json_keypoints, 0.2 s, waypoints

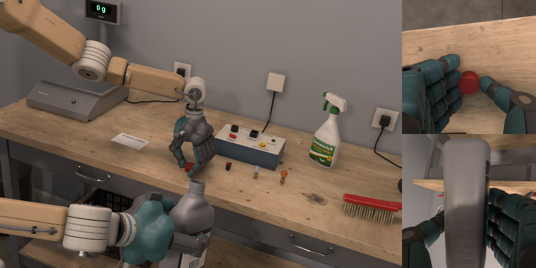R 703 79 180, 39 79 -47, -92 37 -14, 51, tips 0 -39 180, 43 37 183, 14 37 183, -14 37 183, -43 37 183. L 507 596 28, 4 -1 -100, -99 9 -4, 29, tips 0 30 179, 43 -25 183, 14 -25 183, -14 -25 183, -43 -25 183. Camera 949 -629 795, -29 85 -45, 92 37 10
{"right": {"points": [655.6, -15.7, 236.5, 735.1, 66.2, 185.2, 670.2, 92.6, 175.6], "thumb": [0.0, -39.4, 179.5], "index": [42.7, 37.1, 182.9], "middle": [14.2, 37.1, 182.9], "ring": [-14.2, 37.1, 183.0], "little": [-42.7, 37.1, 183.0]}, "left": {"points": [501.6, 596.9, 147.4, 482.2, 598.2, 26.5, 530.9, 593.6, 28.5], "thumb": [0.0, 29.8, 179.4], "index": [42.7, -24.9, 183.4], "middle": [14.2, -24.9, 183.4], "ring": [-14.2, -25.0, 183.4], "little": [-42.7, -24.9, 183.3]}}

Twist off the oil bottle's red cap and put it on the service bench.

{"right": {"points": [655.6, -15.6, 237.2, 728.2, 69.0, 184.9, 677.1, 89.9, 177.3], "thumb": [0.0, -18.4, 174.5], "index": [42.7, 26.1, 180.0], "middle": [14.2, 26.1, 180.0], "ring": [-14.2, 27.0, 180.9], "little": [-42.7, 27.2, 181.0]}, "left": {"points": [500.9, 596.3, 143.7, 481.2, 597.2, 22.7, 531.4, 592.5, 25.0], "thumb": [0.0, 30.4, 179.5], "index": [42.7, -25.5, 183.3], "middle": [14.2, -25.5, 183.3], "ring": [-14.2, -25.6, 183.3], "little": [-42.7, -25.5, 183.3]}}
